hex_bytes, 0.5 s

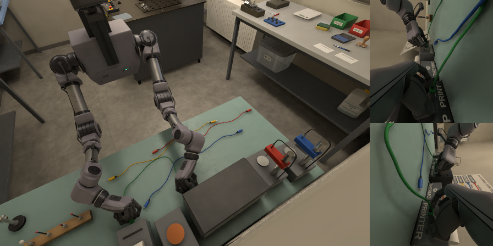R -243 776 128, 36 64 -68, 93 -17 33, 4, tips 15 33 108, 22 59 108, 5 45 62, -12 43 56, -28 40 50. L -15 776 238, 34 62 -71, 82 17 55, 5, tips 15 -32 108, 22 -59 109, 5 -45 63, -12 -43 55, -28 -40 51. Base. Camera 815, -4 78 62, 100 5 0

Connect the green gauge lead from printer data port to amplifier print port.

76E8118757FA7EB800FFF80080080080080080080080080080080080080080080076A7EE881800800800FFF8008008008008008008008008008008008008008008007FC7FF7FE
